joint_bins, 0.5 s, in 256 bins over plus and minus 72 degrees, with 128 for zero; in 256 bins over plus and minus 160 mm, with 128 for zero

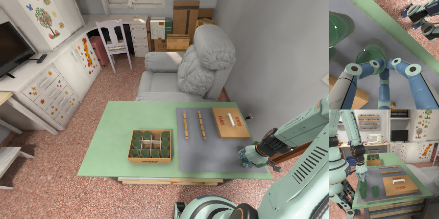R joints 36 30 134 12 13 -149, 277 -208 878, 0 0 -100, -20 98 0, 1, tips 0 -9 147, 7 5 146, -7 5 147. Torso joints 320. Base. Camera 45 214 1567, 64 4 -77, 6 -100 0

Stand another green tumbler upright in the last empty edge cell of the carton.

128 118 129 122 137 133 53 128 140 119 114 120 114 140 119 115 128 128 128 128
